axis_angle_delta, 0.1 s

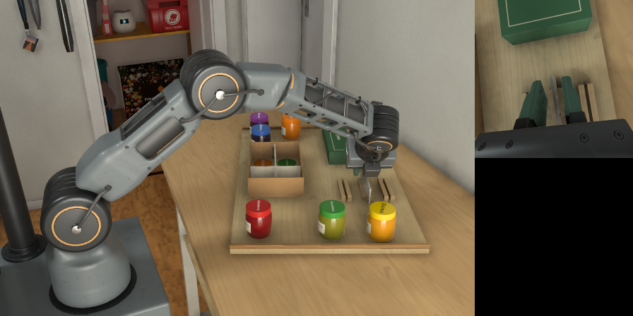R 668 55 59, 26 59 -77, 92 -40 0, 23. Camera 77 -798 613, 29 84 -46, 94 -35 -4

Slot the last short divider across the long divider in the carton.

position: 0.0 0.0 -0.6; rotation: 0.62 0.45 -0.65 0.1; gripper: 1.4
